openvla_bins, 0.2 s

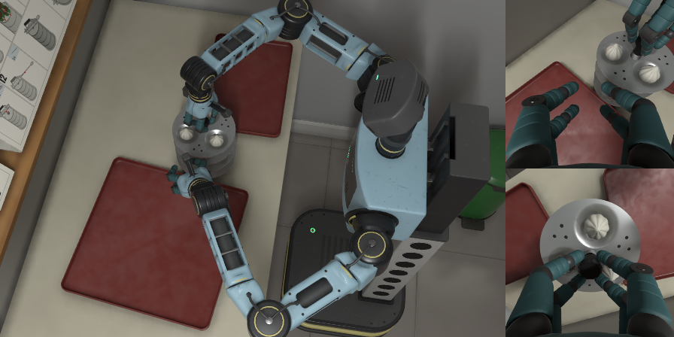R -135 -129 1653, -3 43 90, -53 76 -38, 15, tips 19 -15 131, 19 16 130, -19 14 131, -19 -13 131. L -176 7 1593, -35 -31 89, 89 -39 21, 28, tips 19 22 131, 19 -22 131, -19 -23 131, -19 23 131. Base. Camera 2390, 3 -44 -90

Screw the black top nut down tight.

128 128 128 128 128 128 79 127 121 128 128 135 128 128 135 128 128 120 128 128 128 128 128 128 128 64 128 128 128 128 128 128 128 128 128 128 128 128 128 128 128
